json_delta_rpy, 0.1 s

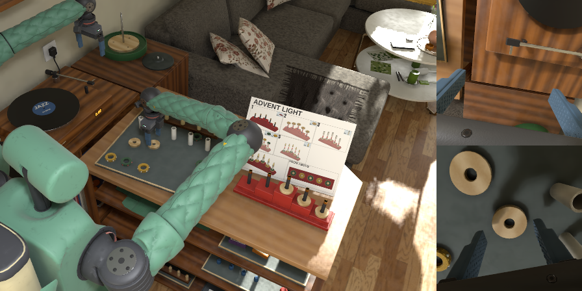R 745 152 54, 0 0 -100, 100 4 0, 62. L 859 545 290, 0 0 -100, 0 100 0, 110. Camera -398 -708 1361, 66 32 -69, 49 -87 6

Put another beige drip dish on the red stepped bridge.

{"right": {"position": {"x": -0.4, "y": -0.4, "z": -9.1}}}
